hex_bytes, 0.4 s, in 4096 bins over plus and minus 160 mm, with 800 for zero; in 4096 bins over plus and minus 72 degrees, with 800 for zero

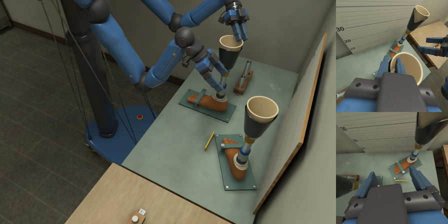R 210 656 772, 67 71 -23, -32 0 -95, 94. L 322 602 987, 21 58 -79, -93 -14 -35, 22. Base. Camera 1044, 0 74 67, 100 0 0

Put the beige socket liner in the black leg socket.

80080080080080080000D8BB80276480B8007F8583800800800
